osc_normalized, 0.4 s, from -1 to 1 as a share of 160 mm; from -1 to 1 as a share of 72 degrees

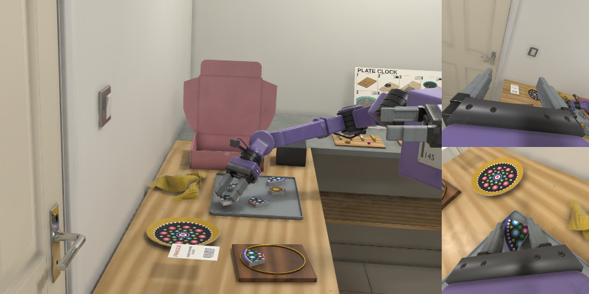R 469 -519 52, 74 22 -64, 29 -96 0, 49. L 528 159 440, 78 -62 -7, -61 -78 12, 94. Camera 1474 1046 742, -51 -81 -28, -85 52 4

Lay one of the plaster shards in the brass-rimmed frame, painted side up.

[0.106, 0.310, 0.169, -0.002, 0.020, -0.134, 0.16, 0.000, 0.000, 0.000, 0.000, 0.000, 0.000, -1.00]
